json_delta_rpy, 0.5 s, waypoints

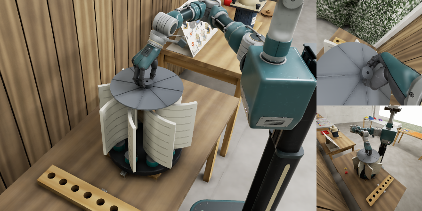R 445 -137 1072, 1 0 -100, 68 73 0, 33, tips 15 20 124, 24 68 125, 6 67 125, -10 42 56, -22 42 51. Base. Camera 416 863 1801, -2 -76 -64, -100 -1 4

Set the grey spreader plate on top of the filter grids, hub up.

{"arm": {"position": {"x": 0.0, "y": -0.1, "z": -11.3}, "grip": 0.19, "thumb": {"thumb_x": 3.9, "thumb_y": 36.8, "thumb_z": -12.2}, "index": {"index_x": -2.6, "index_y": -19.0, "index_z": -6.0}, "middle": {"middle_x": -0.4, "middle_y": -17.4, "middle_z": -7.3}, "ring": {"ring_x": -0.1, "ring_y": 0.2, "ring_z": -0.2}, "little": {"little_x": 0.7, "little_y": -0.8, "little_z": 0.5}}, "base": {"forward": 0.0, "left": 0.1, "turn_left": 0.0}}
